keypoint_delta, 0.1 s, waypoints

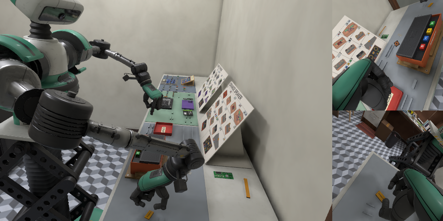R -22 518 509, 0 100 0, -99 0 14, 13, tips 18 27 107, 17 67 108, 6 44 74, -10 41 66, -21 39 60. L -48 416 1008, 1 100 0, -77 0 64, 0, tips 21 -44 81, 17 -48 125, 6 -44 74, -10 -40 66, -22 -39 60. Base. Camera 1347, 2 37 93, 100 -5 0

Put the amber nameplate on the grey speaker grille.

R500530500496499500505499499t500500499i501500500m500500499r500500500l500500500 L500500499t500500500i499499500m500500500r500500500l500500500 B500500500
